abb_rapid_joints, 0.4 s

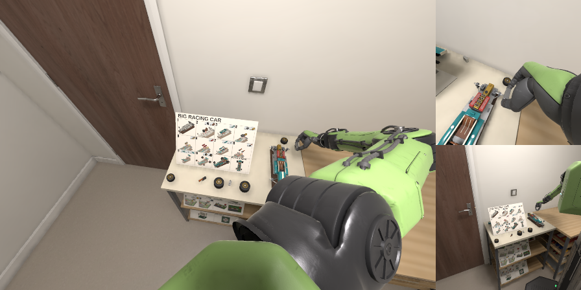R joints -48 74 57 16 120, 260 -693 144, 21 21 -95, 69 -72 0, 14, tips 15 27 124, 15 67 125, 6 45 63, -11 43 55. Torso joints 864. Base. Head -38 52. Camera 109 -47 812, 49 -38 -79, -61 -79 0
MoveAbsJ [-47.8,74.3,57.4,16.4,120.2], vmax, fine, tool0;
g_MoveTo 13.7;
Set_thumb [15.0,27.3,123.9];
Set_index [14.9,67.2,124.9];
Set_middle [6.5,44.7,62.5];
Set_ring [-10.8,43.3,55.4];
Set_torso [864.2];
Set_base [0.0,0.0,0.0];
Set_head [-37.9,52.1];

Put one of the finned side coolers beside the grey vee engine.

MoveAbsJ [-46.3,70.7,63.8,9.8,117.6], vmax, fine, tool0;
g_MoveTo 0.1;
Set_thumb [20.0,66.6,105.5];
Set_index [22.8,27.8,104.8];
Set_ring [-10.3,42.8,55.8];
